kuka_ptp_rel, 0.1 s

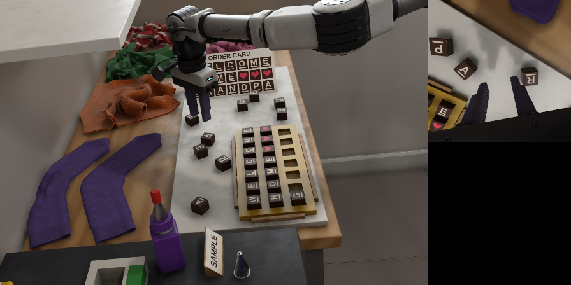R joints -48 87 96 78 92 84 95, 833 100 64, -1 0 -100, 82 -57 -1, 34. Torso joints 690. Camera 485 1137 671, 25 -81 -54, -97 -22 -12

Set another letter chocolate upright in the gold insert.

PTP_REL {A1 1.60, A2 -0.27, A3 0.05, A4 -1.68, A5 0.09, A6 -0.31, A7 1.41}
